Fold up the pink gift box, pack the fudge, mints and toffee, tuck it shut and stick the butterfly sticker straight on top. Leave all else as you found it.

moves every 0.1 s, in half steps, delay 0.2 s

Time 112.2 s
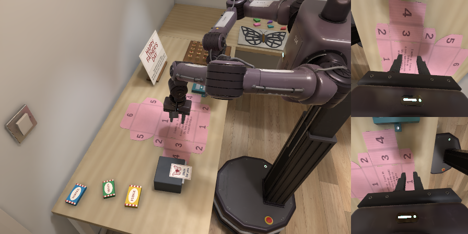C548 R543704469500600500598500481019e573622533 L503704426502600508402500520040e531594364

R502498500500500500480 L500536520504500500500
R504504496 L499572540508500499500
R509536475e482500480 L500584548508500499500
R515570454e463494458 L500580548508500499500e499578542
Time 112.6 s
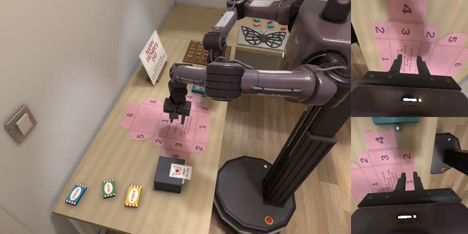C548 R543704469500600500598500481014e573622533 L503712431502599511402500520040e530600368

R520582443e457500445 L501574542508500499500
R520582443e465520442 L501564530506498499500
R519572454 L500542518
R516560464 L501526508502500502500
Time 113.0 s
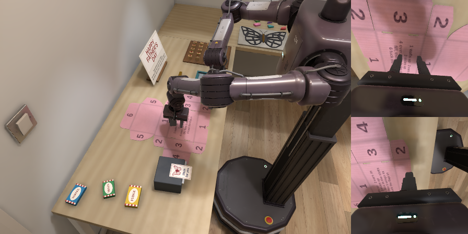C548 R547722458500600501598500481000e565623522 L502729440504599516402501519040e530615376

R510544479 L502518504
R505528491 L504518502
R502520498 L502516500
R500518500e506518499 L502522500
